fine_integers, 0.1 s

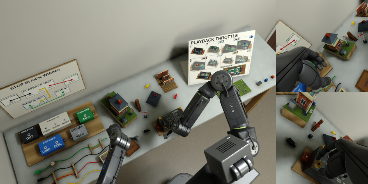R 418 -90 930, -1 0 -100, 96 -27 -1, 5, tips 3 28 104, 22 52 105, 6 38 58, -8 34 53, -18 34 47. L 498 173 1082, 1 0 -100, -94 34 -1, 24, tips 13 -21 104, 20 -57 105, 5 -58 105, -8 -34 55, -18 -33 50. Base. Camera 130 383 2256, 36 -33 -87, -64 -76 2
41772,-8954,93014,-24984,-18962,66,497,267,2753,10392,2183,5233,10538,557,3786,5813,-817,3409,5282,-1812,3391,4738,49806,17266,108198,-18090,25654,-96,2374,1250,-2110,10430,2022,-5717,10493,536,-5772,10541,-830,-3430,5534,-1773,-3257,4964,0,0,0

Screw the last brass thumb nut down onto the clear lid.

41794,-8939,93013,-24989,-18957,70,127,11,3010,10392,2387,5012,10535,560,3788,5748,-818,3408,5288,-1780,3394,4705,49819,17269,108185,-18089,25656,-93,2395,1258,-2090,10432,2026,-5722,10492,532,-5736,10530,-832,-3431,5475,-1743,-3263,4918,-3,3,4
